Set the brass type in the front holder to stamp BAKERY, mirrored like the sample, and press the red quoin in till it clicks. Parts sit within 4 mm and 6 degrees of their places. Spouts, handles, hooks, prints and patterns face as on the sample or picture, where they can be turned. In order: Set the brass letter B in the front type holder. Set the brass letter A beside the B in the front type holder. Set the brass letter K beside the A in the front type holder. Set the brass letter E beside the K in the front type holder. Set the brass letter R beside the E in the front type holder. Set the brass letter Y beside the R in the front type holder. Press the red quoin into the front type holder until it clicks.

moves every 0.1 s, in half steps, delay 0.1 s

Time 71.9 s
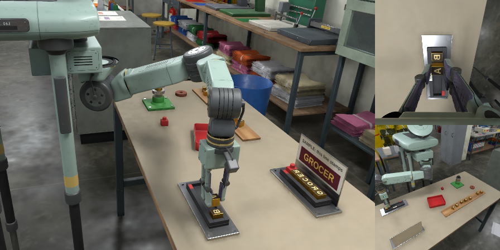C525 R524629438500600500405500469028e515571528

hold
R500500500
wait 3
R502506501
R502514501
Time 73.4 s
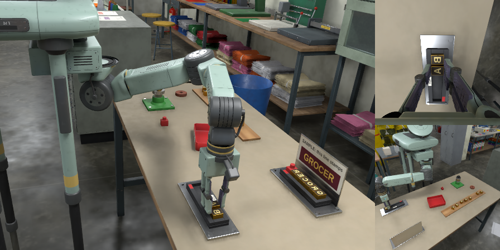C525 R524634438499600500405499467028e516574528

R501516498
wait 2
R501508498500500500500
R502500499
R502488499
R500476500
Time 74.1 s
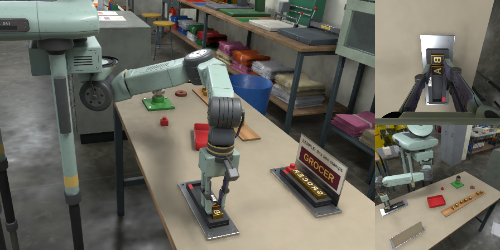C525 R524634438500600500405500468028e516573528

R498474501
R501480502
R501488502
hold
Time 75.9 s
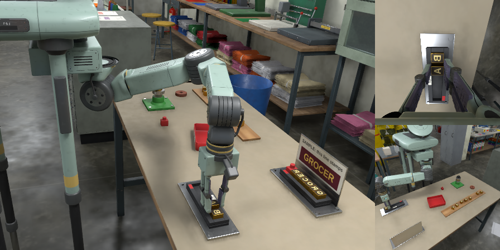C525 R524635439500600500405500468028e516574529

R503508497500500500500
hold
hold
hold
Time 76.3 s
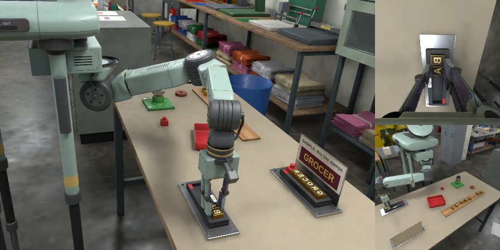C525 R524636438500600500405500468028e516574528

R501502502500500500510
R500502500500500500509
hold
R500500500
R500492500500498500500
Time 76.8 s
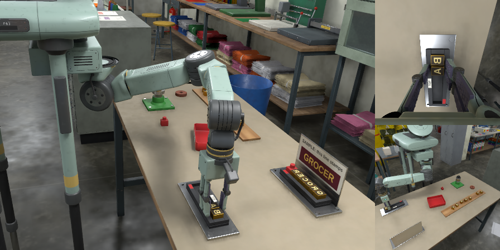C525 R524636438500600500405500468037e516574528

R500480500500496500500
R501470512500486500500
R502468535500470500500e502492535
R502472564500456500500e508500562
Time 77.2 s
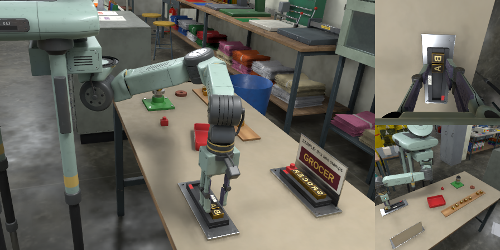C525 R525632440500600500408500460037e516572532

R502482593500446500500e505498590
R502492610500440500500e502508608
R504498622501436502500e494508618
R503500626501438502500e480494618
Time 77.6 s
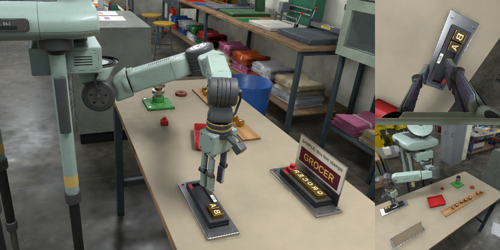C525 R525628461501600499432500426037e516573555

R504500628502438501500e466484620
R502500630502438501500e459494618
R503500626501438502500e460520614
R502502624501438502500e452522609
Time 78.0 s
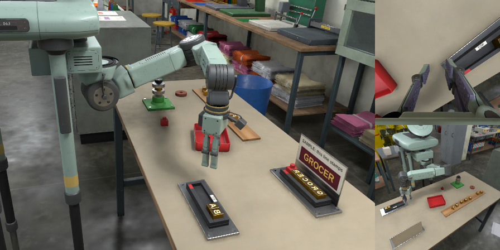C525 R525628485500600500468500405037e510571575

R504502630502438501500
R503500626502440501500
R503500626501438502500
R504500628501436502500
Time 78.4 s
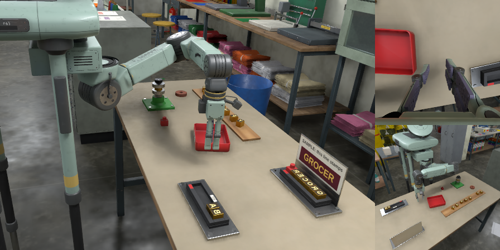C525 R526628513500600500513499401037e496573598

R504500628502438501500
R503500626502438501500e409502566
R504500628502438499500e408506558
R504500628502438499500
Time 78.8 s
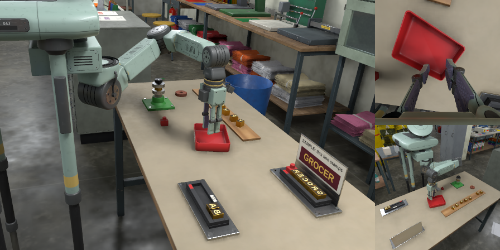C525 R527628544500600499562500422037e471574619

R504500624501440502500
R504500628501438502500
R503500626502438499500
R504500628502438499500
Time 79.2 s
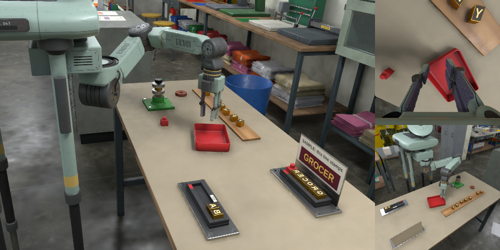C525 R527628568500600499588500453037e457573624

R505500626502438499500
R504502624502438499500e455504509
R502500624502440499500
R502500624501440502500
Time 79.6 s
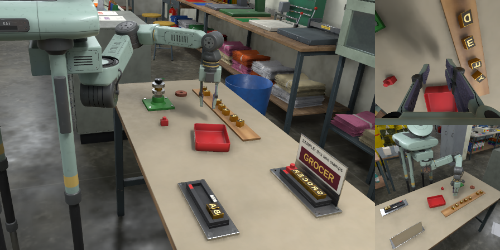C525 R528628599500600499600500504037e441574628

R505500626500438500500
R504500624502440499500
R505500626502440499500
R505500626502440499500
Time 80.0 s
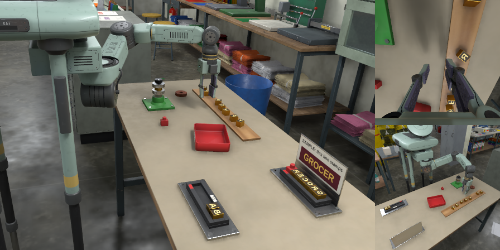C525 R528628624500600499590501544037e438573628

R504500624502440499500
R506500621502438499500
R505500613502438499500
R504504601502440501500
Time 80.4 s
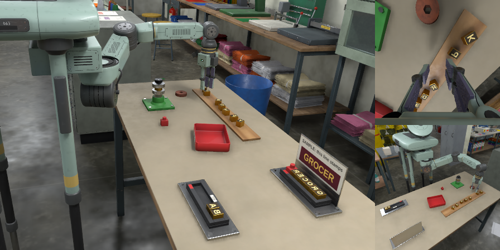C525 R529628650500600499561501579037e442574628

R506506586502444501500
R506510565502452499500
R506516542502462499500
R504518522502476499500
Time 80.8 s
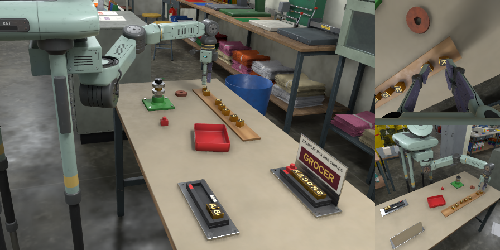C525 R529629670500600499523501597037e450577627

R504516507502490499500
R502508501
hold
hold
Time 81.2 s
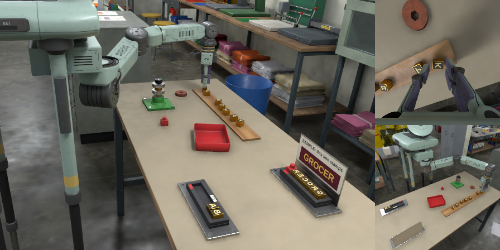C525 R530633673500600500512500599037e452579627

hold
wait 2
R500510500
R501518502502502499500
R499520502
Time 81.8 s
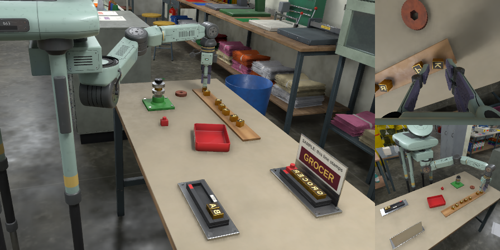C525 R530634673500600500512500599037e451579628

R498518501
R500514500
R502510499
hold
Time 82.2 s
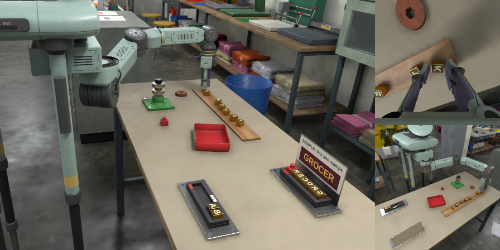C525 R530637673500600501513499599037e451580628

hold
R500500500
hold
R500500500500500500482
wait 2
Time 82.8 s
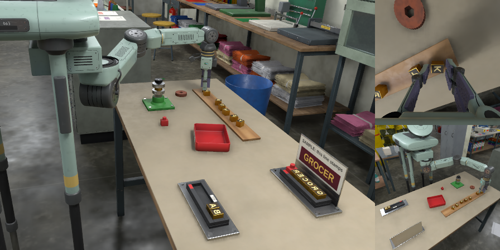C525 R530638673500600501513499599035e451581628

hold
hold
hold
R500498500
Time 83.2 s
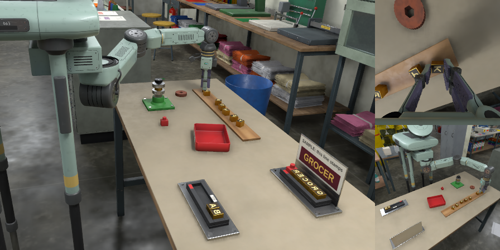C525 R530638673500600501513499599028e451581628

R500488500
R499472498
R499456488500504500500
R498448471500508500500
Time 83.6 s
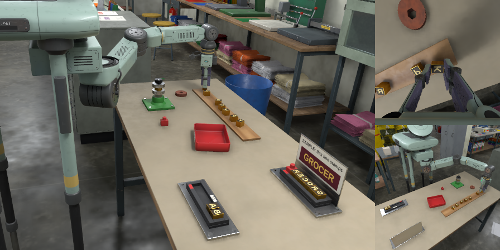C525 R530632672500600500514499599028e451578627

R497458438500522500500
R498474405498538501500e459482501
R496488385499552502500
R496496376499562502500
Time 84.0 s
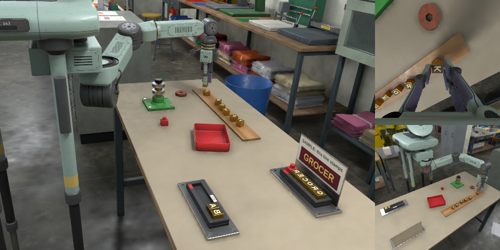C525 R529626654500600501539499592028e443573627

R495500374498566501500
R496500372498566501500
R495500374498566501500
R496500376498566501500
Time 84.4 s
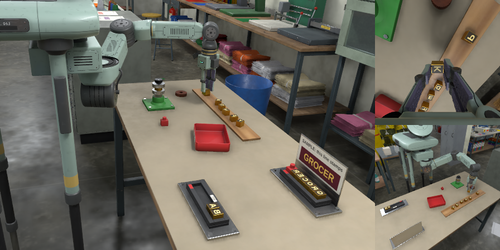C525 R528626627500600501578499563028e438571627

R496500372498568501500
R497498374498568501500e519508501
R496500376498566501500e527510500
R495500374498566501500e537510500
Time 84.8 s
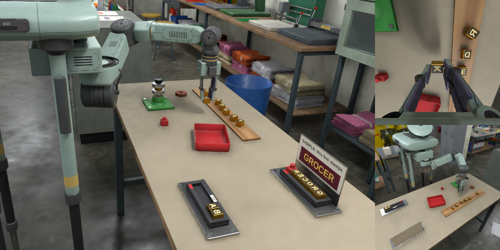C525 R527626603501600501597499523028e439571627

R497500374498566501500
R498500371498568501500
R497500374498566501500
R495498374498566501500
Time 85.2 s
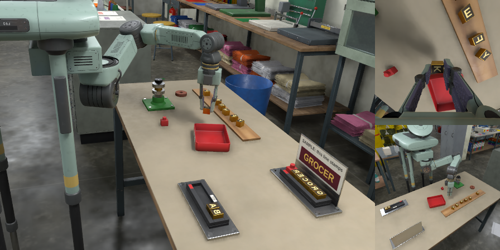C525 R526626576500600501597500474028e449572626

R495500374498568501500
R497500374498568501500
R497498374498566501500e594506458
R496498376500564500500e596506450
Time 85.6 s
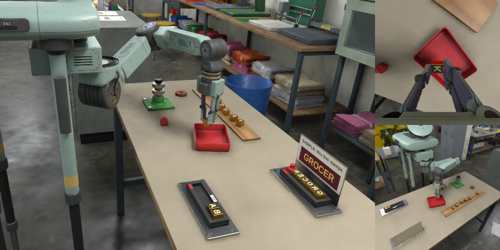C525 R525626545500600500567500426028e472572617

R496500376500564500500
R495500374498566501500
R496500376498566501500
R497500374498566499500
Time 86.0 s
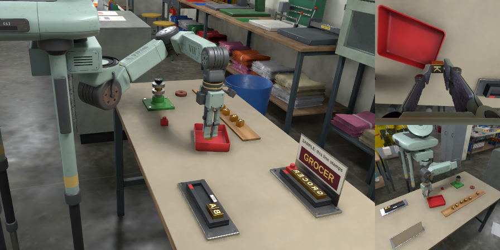C525 R524626518499600500523501403028e493572602

R498498376498564499500
R496498378498564499500e573512400
R495500374498566501500e568516391
R497500374500566500500e559514385
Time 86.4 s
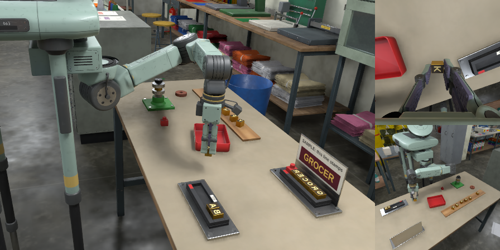C525 R523626494500600500481500402028e505573586

R498498376499566498500
R497498380498564499500
R496500385498566499500
R498502392498566499500
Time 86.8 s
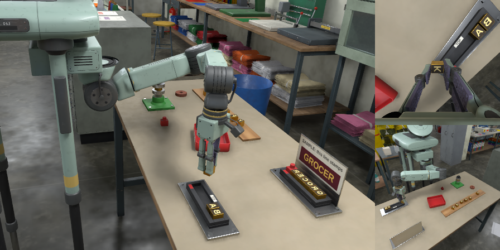C525 R522626464499600500431500428028e517576553

R498502407498560499500
R500504421498554501500
R501508446500542500500
R503512466499530498500
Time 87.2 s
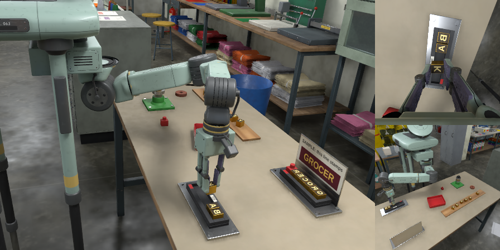C525 R522627448499600500409499458028e519579539

R502512485498516499500
R501510496
hold
hold
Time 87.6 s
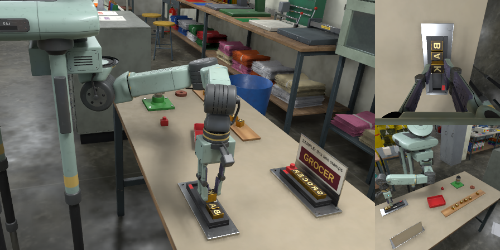C525 R522630445499600500405499468028e519581534

hold
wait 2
R499500502
R499504504501502498500
R499508502
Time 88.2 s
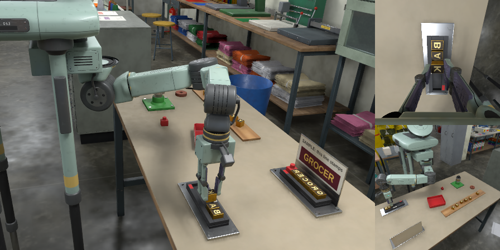C525 R522630445500600500405500467028e519581535

R500512500
R500514500
R500514500
R500512500
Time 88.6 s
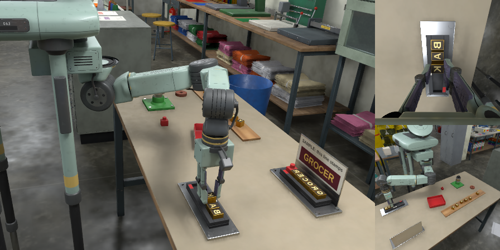C525 R522633445501600500405501468028e519582535

R498510501
R499508498
R501508496
R503508495
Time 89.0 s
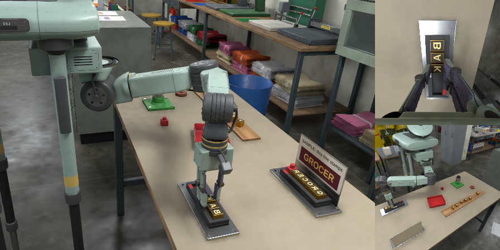C525 R522635445500600500405501468028e519583535

R505508494
R503504497
hold
hold
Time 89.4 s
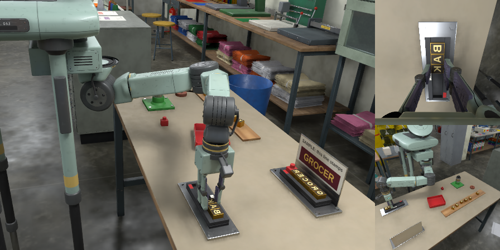C525 R522636444500600500405500468028e519584534

R500502500500500500510
R500502500500500500509
hold
hold
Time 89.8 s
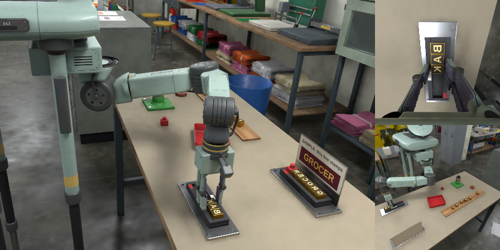C525 R522636444500600500405500468037e519584534

R500492500500502500500
R500480500500504500500
R504470513500510500500
R506466536500520500500
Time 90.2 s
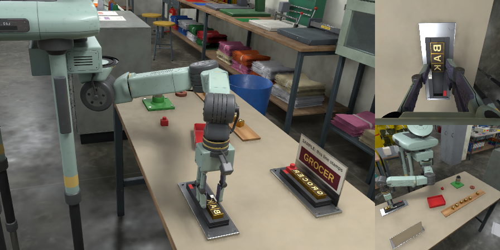C525 R523633445500600500404500472037e519582535

R509470562500524500500
R515480589500526500500e502504585
R518492607501526502500
R519500609501524502500
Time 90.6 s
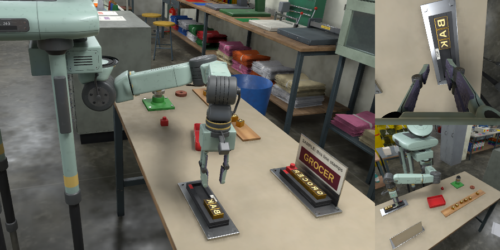C525 R526628463500600500400500491037e519582552

R518500607502524499500
R518500612502526499500e470486604
R517500610501526502500e463484602
R517500610501524502500e463504594
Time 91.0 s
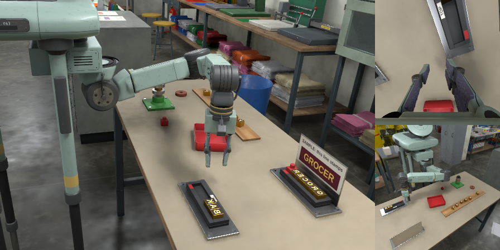C525 R529628484501600500400501507037e515582569

R519500611502526501500e458510593
R520502613502526499500e447492590
R519500609500524500500e441490586
R517500610501524502500
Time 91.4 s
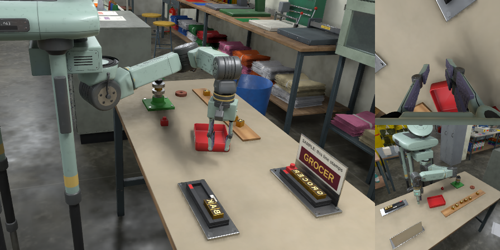C525 R533628508501600500404501526037e505582590

R519500609502526501500e443504569
R519500609502526499500e433488565
R516500608502526499500e436498560
R518500612500526500500e439512555
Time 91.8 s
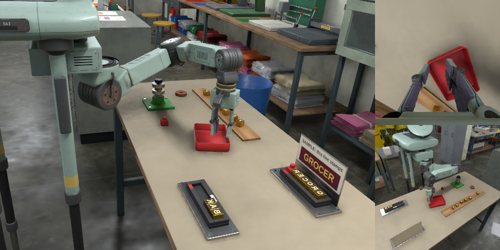C525 R537628532500600500410500544037e492582607

R519500609500524500500e436492545
R518500607502524499500e438488539
R519498609502526499500
R519502609500526500500
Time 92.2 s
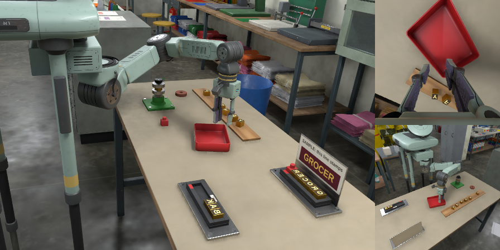C525 R541628556501600500420501561037e478582617

R518502607502526499500e450490523
R517500610502526499500e453482518
R517498610502526499500e465496514
R518502605502524499500
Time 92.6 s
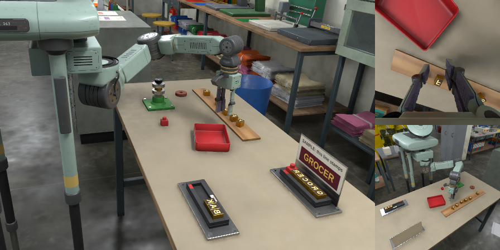C525 R545628583500600499435501576037e465582624

R518504597502524499500
R514506583502526499500
R511510566500526500500
R508516543500526500500
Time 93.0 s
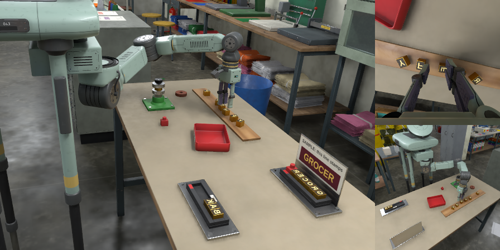C525 R548629600500600499449501586037e463585625

R504518522502520499500
R502516508502510499500
R501510502
hold
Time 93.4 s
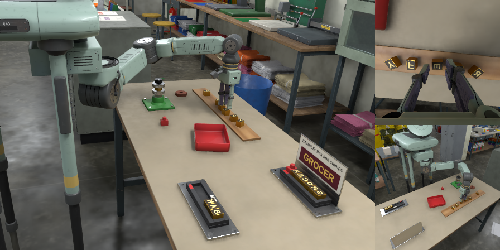C525 R549633605500600500459500591037e462587626

hold
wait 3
R502506499500502500500
R504514499
R504518499500502500500
